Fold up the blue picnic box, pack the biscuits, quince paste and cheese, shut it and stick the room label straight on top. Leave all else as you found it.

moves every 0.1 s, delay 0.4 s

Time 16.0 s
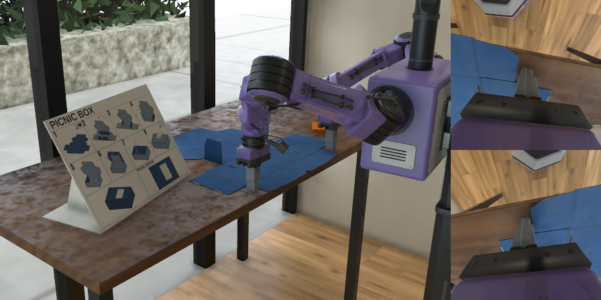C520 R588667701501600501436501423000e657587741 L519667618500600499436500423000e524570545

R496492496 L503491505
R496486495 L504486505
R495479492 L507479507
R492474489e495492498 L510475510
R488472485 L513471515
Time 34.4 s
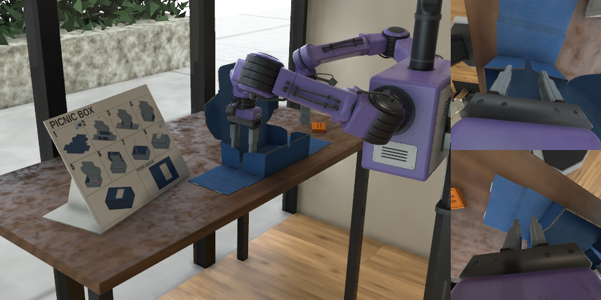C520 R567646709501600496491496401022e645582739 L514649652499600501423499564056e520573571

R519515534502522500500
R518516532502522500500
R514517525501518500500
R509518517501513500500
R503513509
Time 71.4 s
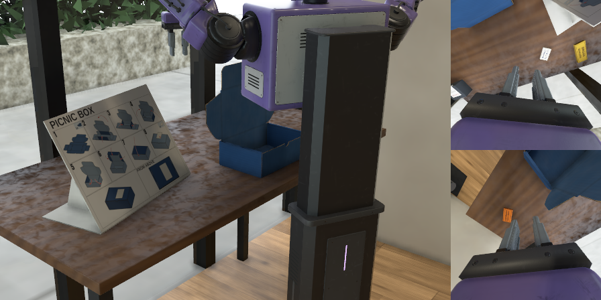C520 R562594727500600500404500473030e642533705 L460588698500600500406500467030e443512619

L444535484502479503511e486519485
L443535486502479502500
L443536486502479502511
L444537486502479502500
L445539486502480502511e491520497
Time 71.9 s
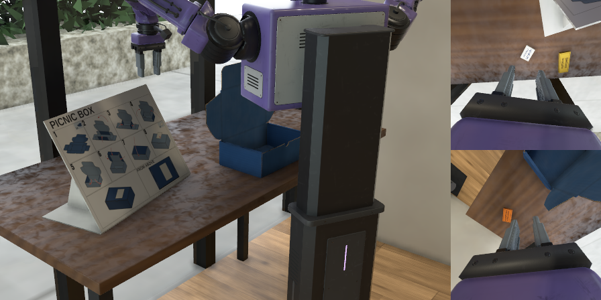C520 R562594727500600500404500473030e642533705 L437603689498600503420500440056e435520609

L448541483501486502500e490523497
L451543480501492502500e490525495
L457545475e490526493
L462547470e491526490
L469548466e492526486
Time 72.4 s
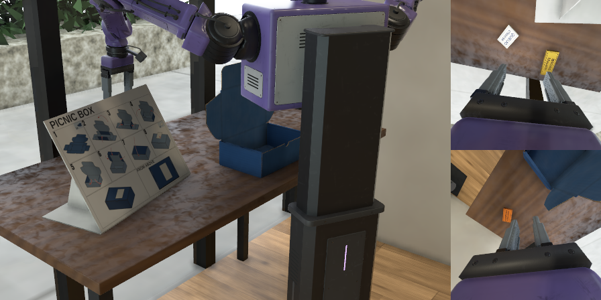C520 R562594727500600501404500473030e642533705 L413619683494600505442500418078e430528605

L475548464500501500503
L484544473
L491536485
L497523496
hold
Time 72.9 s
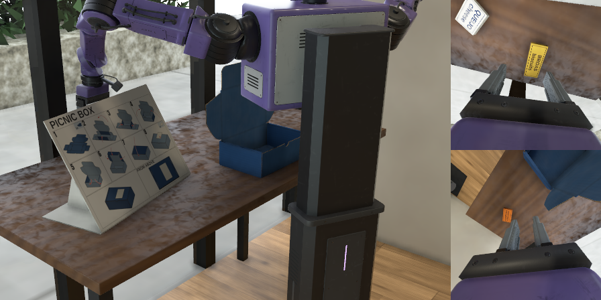C520 R562594727500600500404500473030e642533705 L395639671493600504446500416078e426539602

hold
hold
hold
hold
hold
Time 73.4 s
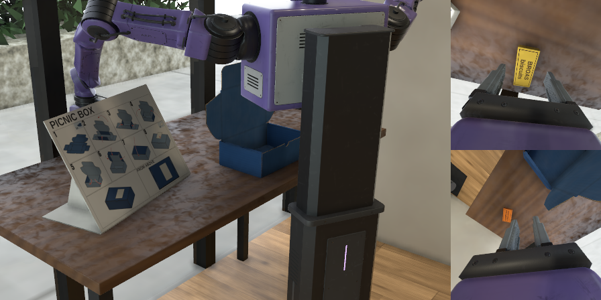C520 R562594727500600500404500473030e642533705 L392651665493600504446500416081e425545603

hold
hold
hold
L500499500
hold
L500499500
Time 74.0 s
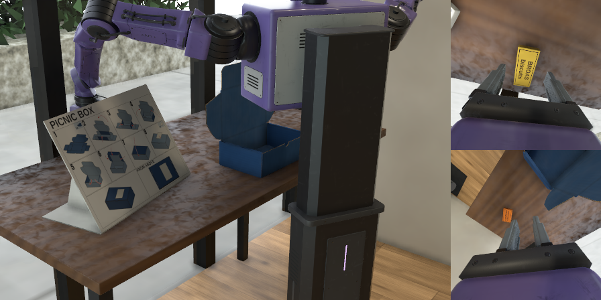C520 R562594727500600500404500473030e642533705 L392651665493600504446500416081e425545603

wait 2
L500517500500500500497
L499533501
L498541501
L497535502
L498523501e500516509
L499513500501500501500e500509503
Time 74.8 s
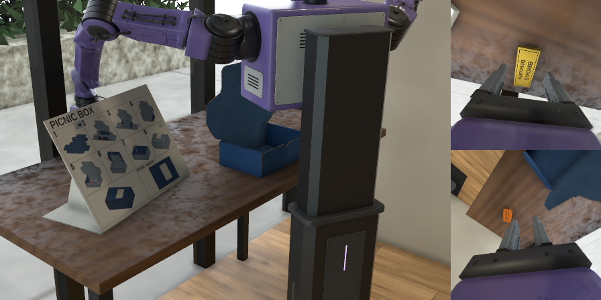C520 R562594727500600501404500473030e642533705 L392653665493600504445500416078e425545603

L500505499
hold
hold
L500500501500500500460
L500500500500500500460
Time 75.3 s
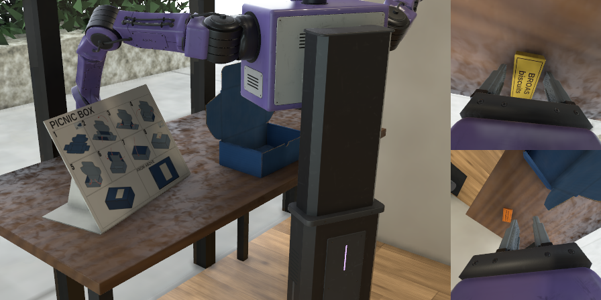C520 R562594727500600500404500473030e642533705 L391665666493600504446500416078e425553610

L500500500500500500460
L500500499500500500490
L500500500500500500490
L500500500500500500490
hold
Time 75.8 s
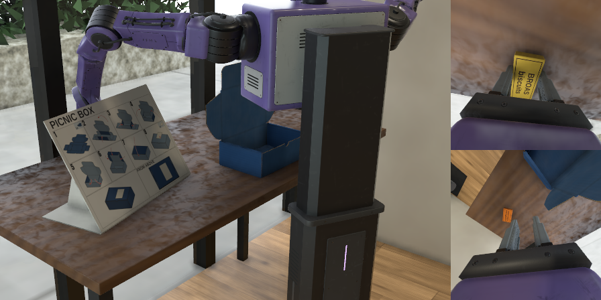C520 R562594727500600500404500473030e642533705 L391666666492600505446500416051e425553610

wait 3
L501484500
L501466500
L503446502e499474473
L507437502e500474470
L512433504499501500500e502475468
L516433505e503478472
L521435507499502499500
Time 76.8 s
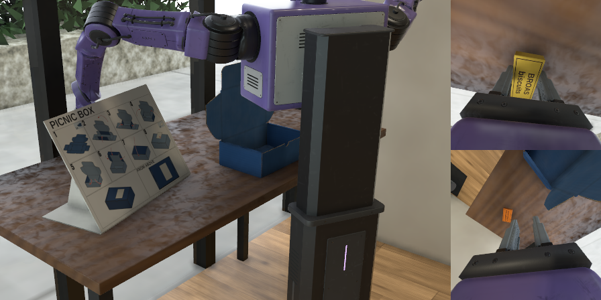C520 R561594727500600500404501473030e642533705 L391659666492600505445500416051e425550608

L526436508
L532439508
L536441508499501500500e508478487
L541444508
L544446508499502500500
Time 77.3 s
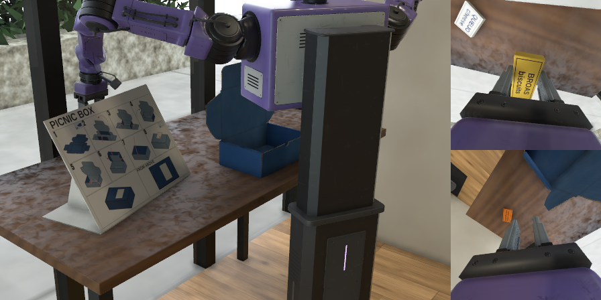C520 R562594727500600500404501473030e642533705 L397631668492600505444500417051e426540595

L549450507e511473496
L552454506500502499500
L555458505
L558461504500502500500e516471502
L561465502e516473503
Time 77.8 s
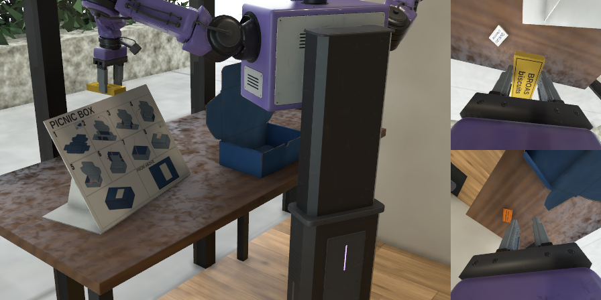C520 R562594727500600500404501473030e642533705 L414606672492600505443500418051e430530589

L564469500e511483503
L565474498499501499500e504494504
L566478495499502499500e499501507
L567482493e497502510
L568485491500502499500e498500514
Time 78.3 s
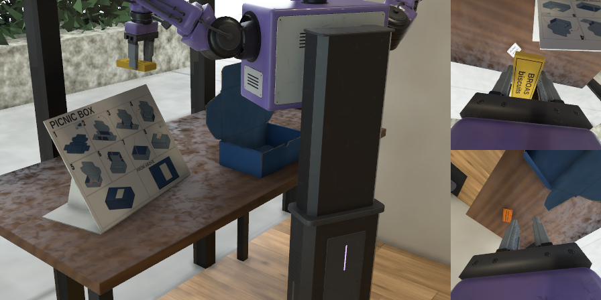C520 R562594727500600500404501473030e642533705 L438589674492600506441500419051e436518589

L568489489e499499518
L569493487e502497522
L569497485500501499500e509489523
L568500484500502499500e517479524
L568503482e525472524
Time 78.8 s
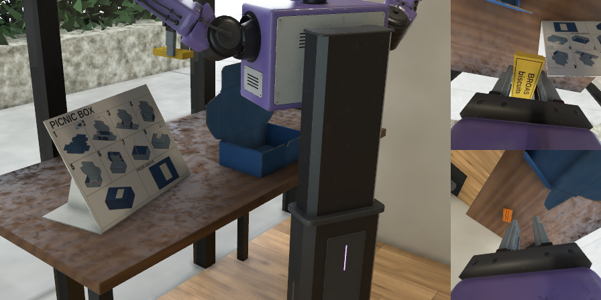C520 R561594727500600501404501473030e642533705 L467580672492600505439499421051e436516592

L568506481500502499500e530470527
L568510482e535471530
L567514485e539473535
L564522491499502499500e544478541
L560530499e548484548
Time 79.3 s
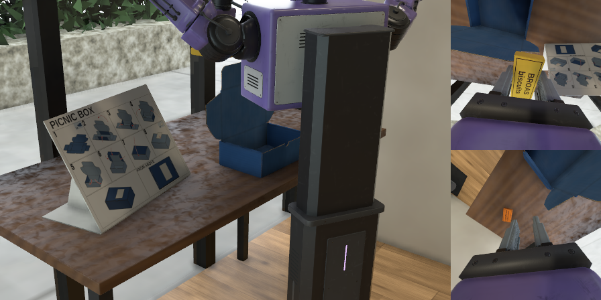C520 R561594727500600501404501473030e642533705 L496580665492600506438499422051e442509602

L551540509500502498500e547494553
L540549518e548500552
L527557522
L517562523
L511564520e536521545
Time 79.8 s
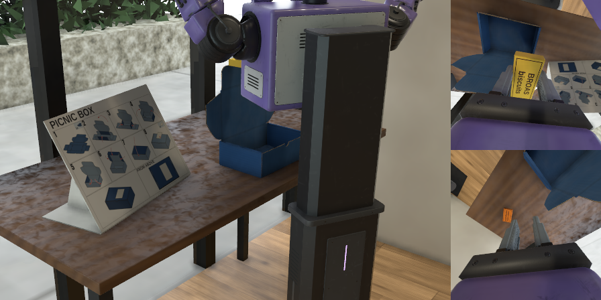C520 R562594727500600501404501473030e642533705 L523588662492600505436498423051e460498619

L507566517e534527543
L505567513e533530540
L503564510e533531535
L502545506
L501523502
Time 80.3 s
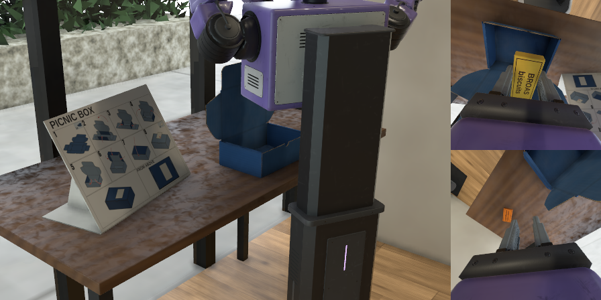C520 R562594727500600501404501473030e642533705 L533613671493600505435499424051e479501640

hold
hold
L500500499
hold
hold
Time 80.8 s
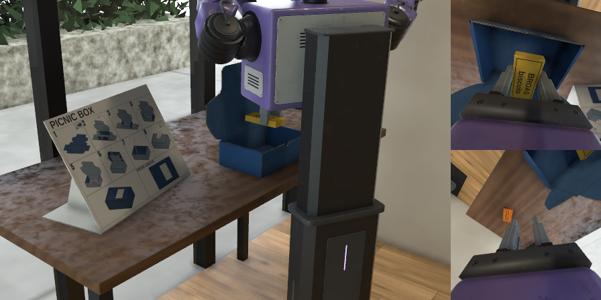C520 R562594727500600500404500473030e642533705 L534634674493600506435500424051e490512654

hold
L500501500
hold
L500500500
hold
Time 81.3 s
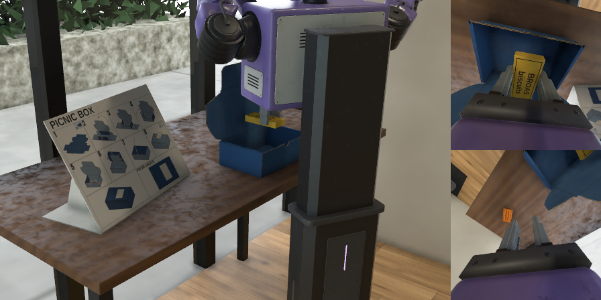C520 R562594727500600500404500473030e642533705 L534634674494600506435500424051e491512654

hold
L500523501
L500546502e522528520
L500565502e520549530
L501566502500501500500e505560531
L501557501e496557525
L500545500e493549518
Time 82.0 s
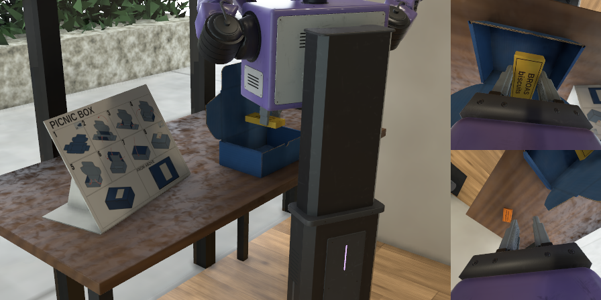C520 R562594727500600501404500473030e642533705 L534635674494600506435500424051e491513654

L500528499e492532510
L500514499501500500510e491520505
L500505500
hold
hold
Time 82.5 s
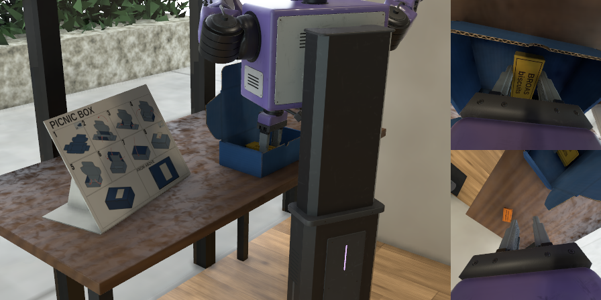C520 R562594727500600500404500473030e642533705 L535661675493600505435499424051e495535666

hold
hold
hold
hold
hold
L499500499
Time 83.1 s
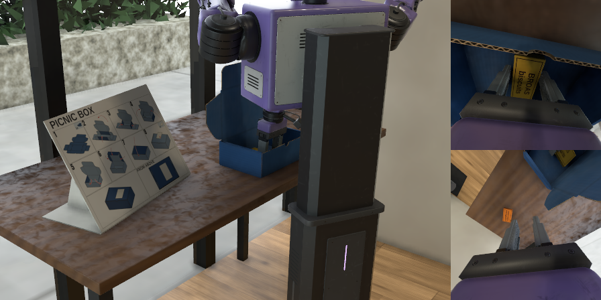C520 R562594727500600500404500473030e642533705 L534665675493600506435500424061e492540667

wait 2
L500499500
hold
R501502501 L500497500
R506512507 L500484500e485496498
R513525514500502500503 L500468500e477485494
R519538522500506500500 L500450500e473471488
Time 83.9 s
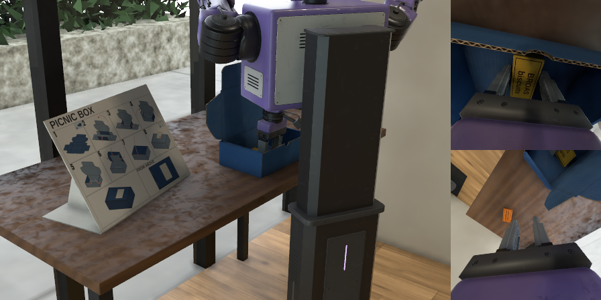C520 R562594727500600500404500473030e642533705 L534665675493600506435500424061e492540667

R524546526500510500515 L499440500e477460482
R526550529500513500500 L499434500e477455477
R527551530500514501516 L497433499e476458474
R526551529500514501500 L495433498e474461471
R526551529501514500516 L492434498e472464468
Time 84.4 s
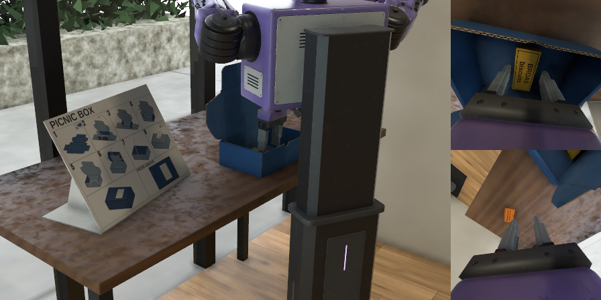C520 R566603732500600500403501476046e644537705 L534653675493600506435500424061e486535665

R525552529501514500500 L489434499e471468466
R525553529501514500500 L487434499499500500503e471472463
R525553529500513501500 L483435500e470476461
R524552527500511500500 L480436501499500500503e470480460
R517546519 L474438504e470485460
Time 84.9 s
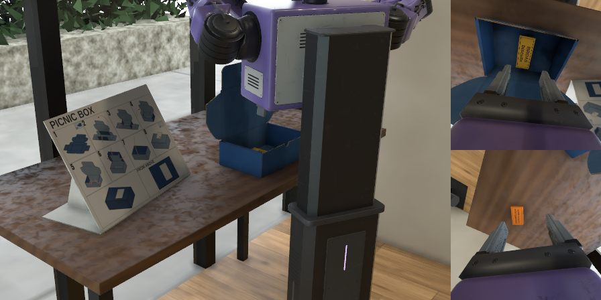C520 R577625745500600500400500497080e648546706 L532624675494600506435501424061e475517654

R508537510501503500500 L469442507e471490461
R502522503 L460450511499502501500e469498464
R500510501 L452459515499504501504e468506468
L445476519499507500500e466516475
L441493522498508500500e466523482
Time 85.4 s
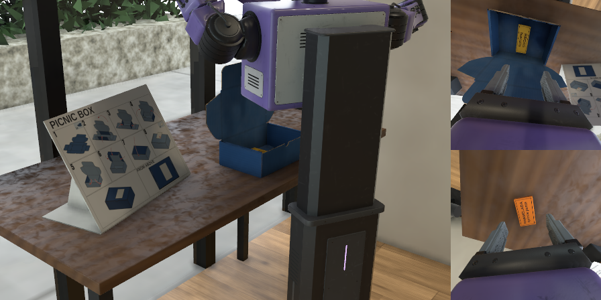C520 R587647756500600499401501513080e645555708 L524596675494600506435501424067e462507636

L440510523498509500500e468528489
R499500500 L441522523498509500504e471531493
L443531521499510500500e474533495
L445537519499510500503e477534495
L447541516499510500500e479534495
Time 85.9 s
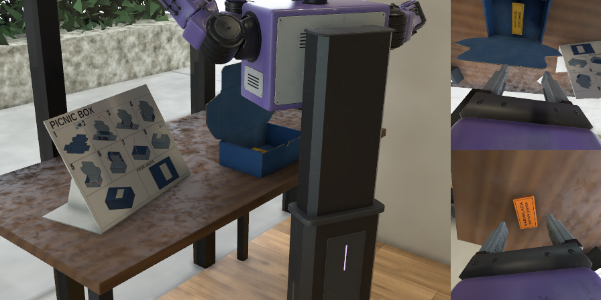C520 R587651757500600500401500513080e644557709 L503584682495600505429500430071e447510623

L449544514499509500500e482533496
L450546513499510500500e484532497
L451547511499510500500e486532497
L452548509499510500500e488531497
L453549507499509500503e490530497
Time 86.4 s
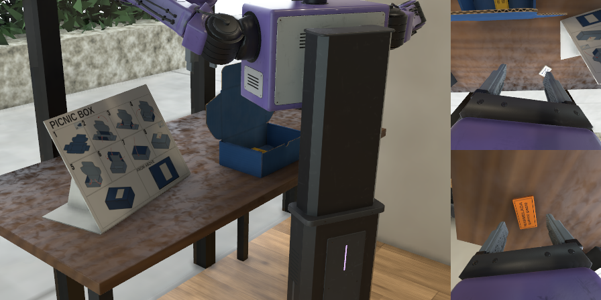C520 R587651757500600500401500513080e644557709 L479597691497600504419500441078e436524620

L453549506499509500500
L453550504499510500500
L453550503499510500500
L453550501499510500500
L452550499500510500500e497526502
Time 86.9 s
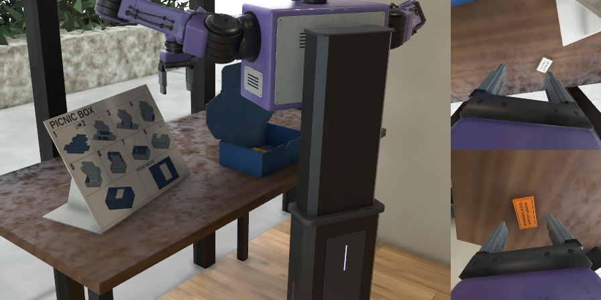C520 R587651757500600500401500513080e644557709 L456620695499600502411500454081e429540619

L455549498500509500500e498528503
L467545497500507500500
L482537498500504500500
L493524499
hold
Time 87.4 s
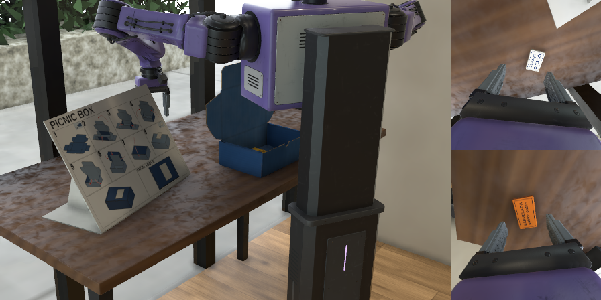C520 R587651757500600500401500513080e644557709 L438639696500600500406500466081e428549620

hold
hold
hold
R500517500500500500496
R500533499
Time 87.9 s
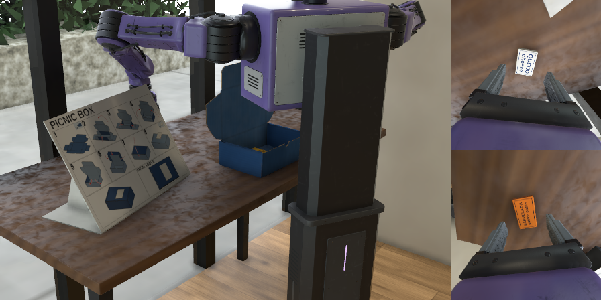C520 R587651757500600500401500513080e644557709 L431651695500600500404500471081e428556622

R500541499
R500535500
R500523500
R500513499
R500505500
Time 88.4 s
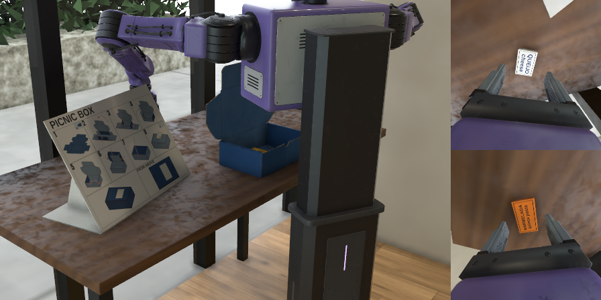C520 R587658756500600499401500513076e642559709 L431651695500600500404500471081e428556622

hold
hold
R500500500500501500460
R500500500500501500460
R500500499500500500460
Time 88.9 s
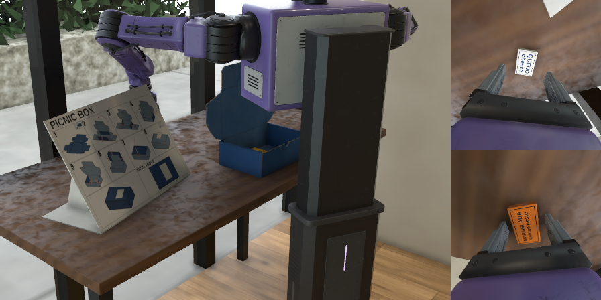C520 R587666756500600500401500513076e639563711 L431651695500600500404500471081e428556622

R500500500500500500490
R500500500500500500490
R500500500500500500490
hold
hold
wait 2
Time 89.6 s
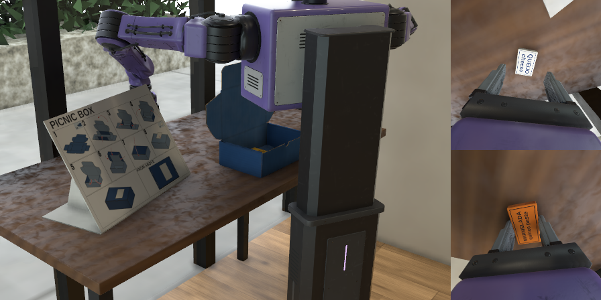C520 R587666756500600500401500514049e638563711 L431651695500600500404500471081e428556622

R497488496500498500500e508496496
R493476490500495500500
R484468477501489500500
R475470463500484500500
R469474453500480500500 L500500499
R468476450499479500500e502490499
R468477449499479500500e500493500
R469478448499479500500
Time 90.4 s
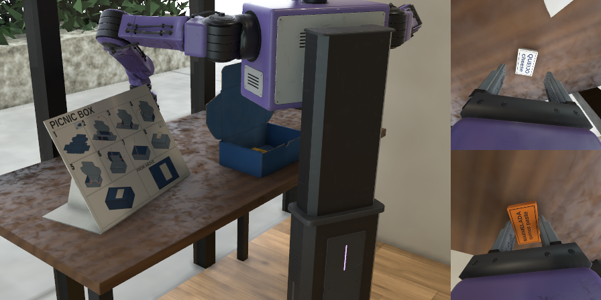C520 R584659752500600501400500506049e641560710 L431651695500600500404500471081e428556622

R469479447500479500500
R470481446500479500500
R470482446499479500500
R470483446499479500500e480494508
R470484446499479500500
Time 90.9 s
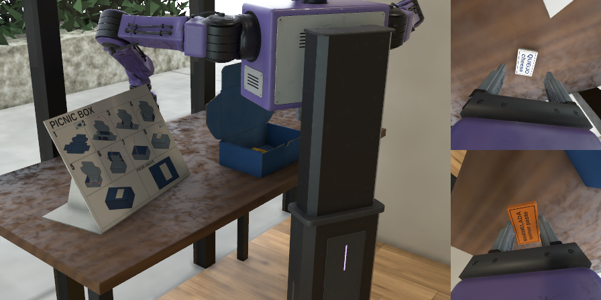C520 R570649730500600500403500474049e642556709 L431651695500600500404500471081e428556622

R470487445500479500500
R469490445500479500500
R467497449500479500500e456499511
R467514464499482500500e455514509
R470533482499486500500
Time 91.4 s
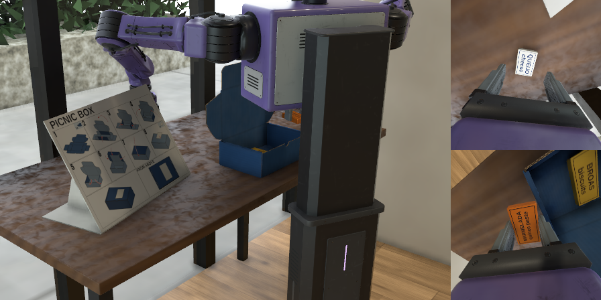C520 R557641707500600500416500445049e635552712 L431651695500600500404500471081e428556622

R480550496
R490557502e480537500
R497552502500499501500
R500541501
R501526501
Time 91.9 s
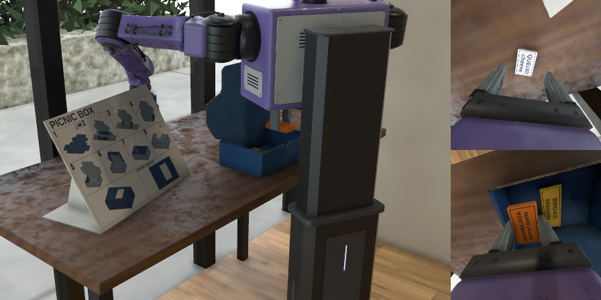C520 R543646690501600500434501425049e616553717 L431651695500600500404500471081e428556622

R501514500500500501510
R501506501
hold
hold
R500500500
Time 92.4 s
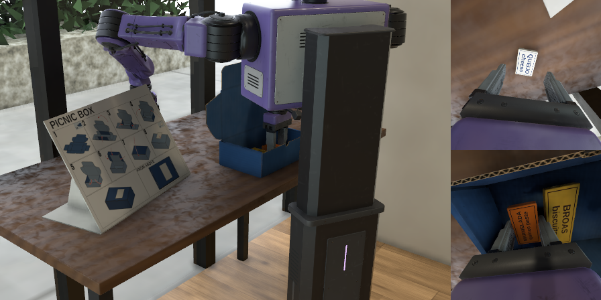C520 R542664690500600500435500424049e609566716 L431651695500600500404500471081e428556622

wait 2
Le501497502
L501500500e504485508
Le508475516
Le512468520
Le516467524
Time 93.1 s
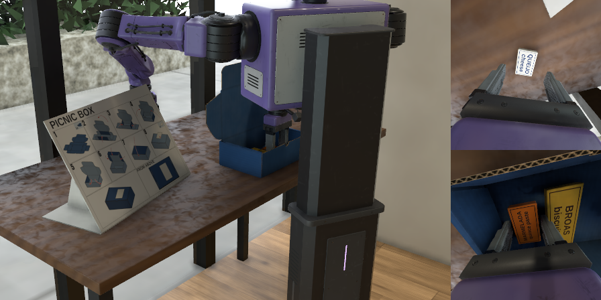C520 R542665691500600500435500424059e609567716 L431651695500600500404500471081e428556622

Le519468525
Le522470527
Le524473526
Le526476526
Le527480526
